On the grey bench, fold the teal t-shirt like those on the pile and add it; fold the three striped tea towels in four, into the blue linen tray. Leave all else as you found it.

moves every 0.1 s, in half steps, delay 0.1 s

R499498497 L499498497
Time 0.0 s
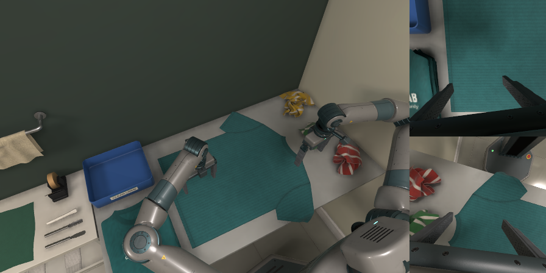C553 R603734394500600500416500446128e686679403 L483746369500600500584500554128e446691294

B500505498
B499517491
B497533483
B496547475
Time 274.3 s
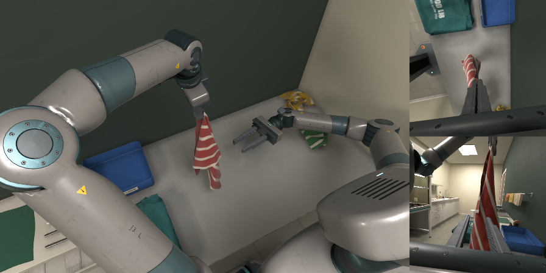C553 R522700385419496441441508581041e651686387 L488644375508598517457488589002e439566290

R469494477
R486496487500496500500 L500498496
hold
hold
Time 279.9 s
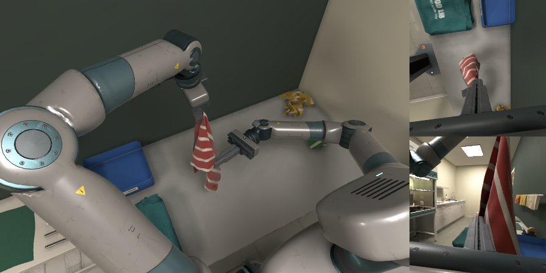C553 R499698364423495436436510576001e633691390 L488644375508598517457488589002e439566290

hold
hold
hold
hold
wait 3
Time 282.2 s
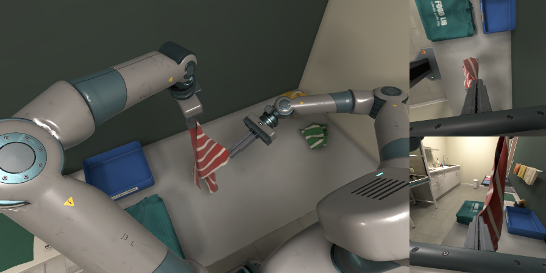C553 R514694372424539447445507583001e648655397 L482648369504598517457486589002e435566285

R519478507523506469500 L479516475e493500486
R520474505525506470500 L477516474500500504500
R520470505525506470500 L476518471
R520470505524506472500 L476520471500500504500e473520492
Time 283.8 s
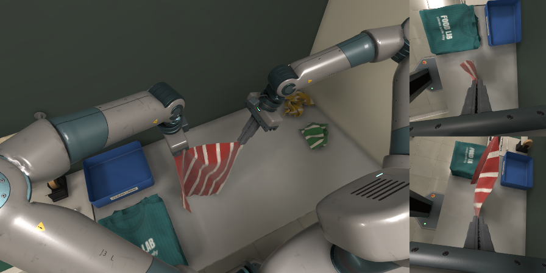C553 R524678376465593491456492590001e628591391 L470664354496599516458484589002e424574277

R511480501524506472500 L493544477500500504500
R511480501524508472500 L495544478
R511480501524506472500 L497544479500500504500e483528512
R509484500521506474500 L500540482e480534515
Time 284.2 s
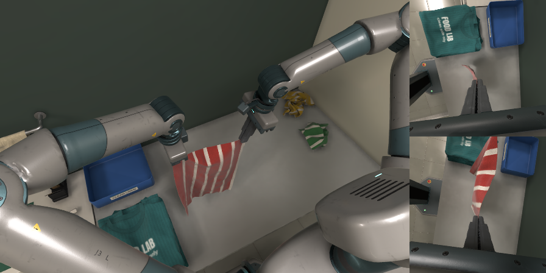C553 R525675376480598505458487590001e618580385 L468671351494599516458483589002e421578278

R505486498516504481500 L499534484e480536515
R504492497510502489500 Le486526511
hold
R505498498503500499500
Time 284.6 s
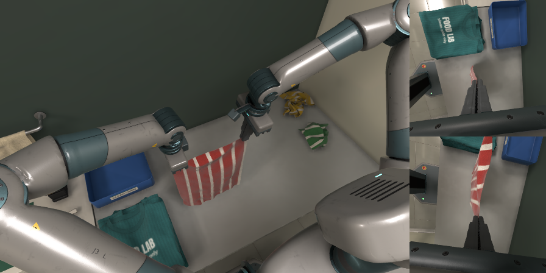C553 R525673376492599515458483589001e608573380 L467677349493598516458483589002e418582279

hold
hold
hold
hold
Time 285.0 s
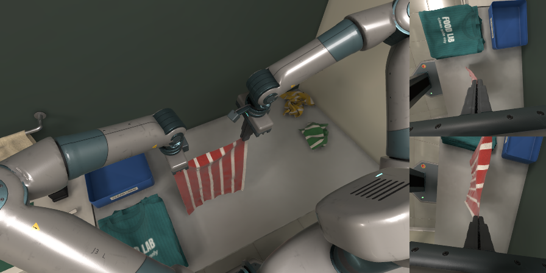C553 R526673376493598516458482589001e608572379 L467677349493598516458483589002e417583279

hold
R503500499 L504498500
hold
hold
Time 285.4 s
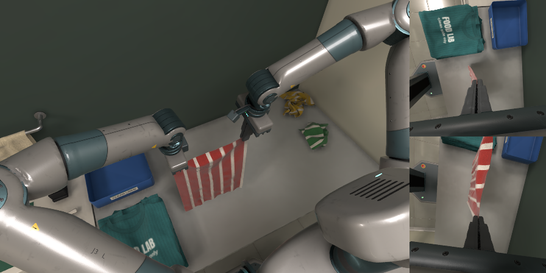C553 R526673376493598516458483589001e607572379 L467677349493598516458483589002e417583279

hold
hold
hold
hold
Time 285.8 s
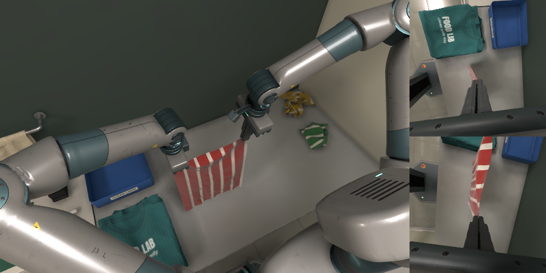C553 R526673376493598516458483589001e608572379 L468677349493598516458483589002e417583280

hold
hold
hold
hold
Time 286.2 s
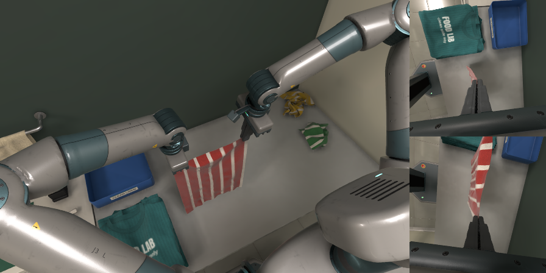C553 R526673376493598516458483589001e608572379 L468677349493598516458483589002e417583280

hold
hold
hold
hold
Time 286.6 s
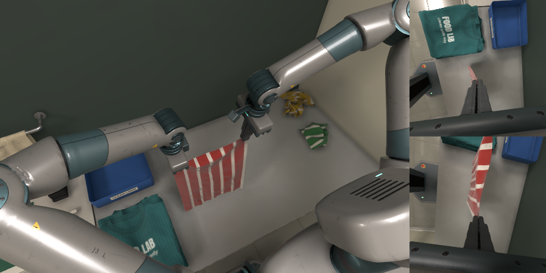C553 R526673376493598516458483589001e608572379 L468677349493598516458483589002e417583280

hold
hold
hold
hold
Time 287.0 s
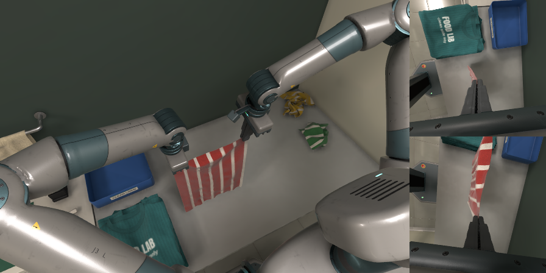C553 R526673376493598516458483589001e608572379 L468677349493598516458483589002e417583280

hold
R505504498 L501510498
R506512501500502500500 L499522497
R506526501 L497540496499500502500
R506538501e486514511 L497552496501500503500
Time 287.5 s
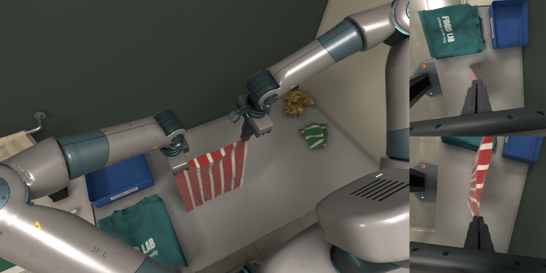C553 R526674376493598516458483589001e608573380 L467680349493598516458483589002e417584280

R504550500502500501500e480516510 L499560497503500504500e486540529
R502556501505500503500 L500564500505500503500e479554530
R500560504507500503500 L498562504507500503500e479556530
R497560507509500504500 L496560509507500503500e484550530
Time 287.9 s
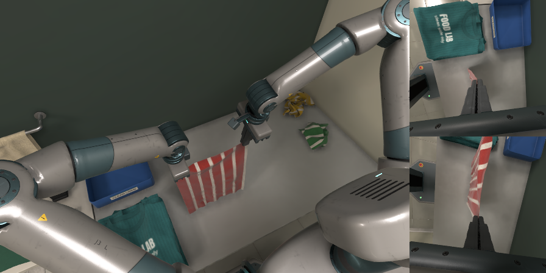C553 R527682377492598517459481589001e605574381 L467689349491598517458481589002e415589284

R492558521507500503500 L491556520509502504500e491540529
R487552532507500503500 L487550532509502504500
R483544545507500503500 L482544543509500504500
R479538550506500505500 L479538550507500503500e491546529
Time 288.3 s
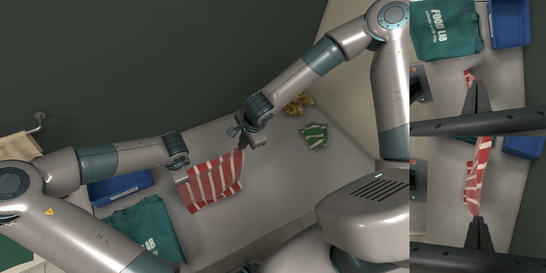C553 R525692380491597521459477588001e600578383 L465698352490597521459476588002e413596288

R478536552508500506500e486548531 L479538550507500503500e485560526
R479538550509500504500e491560538 L479536550507500503500e486560525
R480540548509500504500e489562537 L478540547507500503500e493552525
R481542546509500504500 L478540547509500504500e499540526
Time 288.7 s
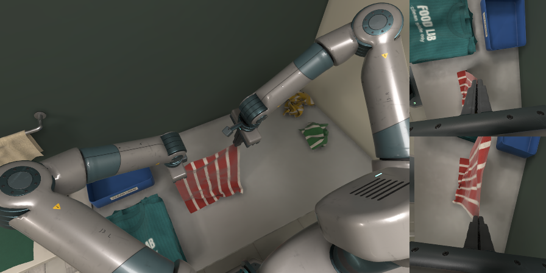C553 R521698389489596525459473587001e598585388 L461705361488596525459473587002e412604293

R481542546 L479542545509500504500
R481544546507500503500e486556529 L481542544509500504500
R479542545509500504500e493568534 L481542546509500504500
R481544546509500504500 L481542546507500503500
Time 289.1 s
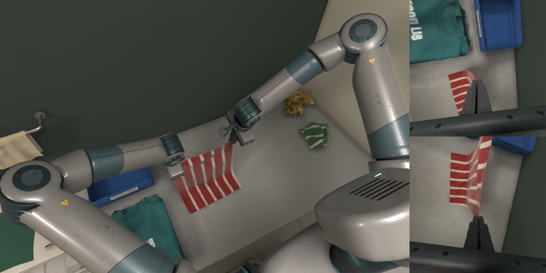C553 R517705396487595528460469586001e596593392 L458712368486595528460468586002e411610296

R481544546509500504500 L479544545507500503500
R481544546509500504500 L479544545507500503500
R481542544 L480544543509500504500e497554521
R480542543506500505500e491558520 L480544543509500504500e496564518
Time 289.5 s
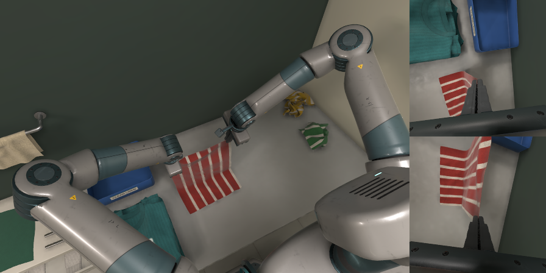C553 R514713404486594532460465585001e594602396 L454719376485594532460465585002e412615301

R480542543506500505500e498572523 L480544543509500504500e496564518
R481544544506500505500e496572522 L481544546
R482544547507500503500e490564517 L481544546507500503500
R482544547507500503500e482554511 L481542544507500503500
